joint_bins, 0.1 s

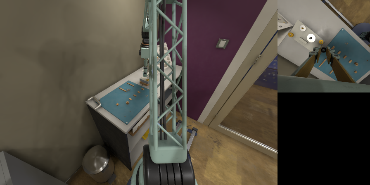R joints 52 31 98 1 51 98, 504 -594 135, 0 2 -100, -49 87 2, 25. Torso joints 46. Head -53 39. Camera 31 142 618, 46 -62 -63, -80 -60 0

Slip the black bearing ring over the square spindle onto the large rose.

132 133 120 128 132 124 27 128 128 128
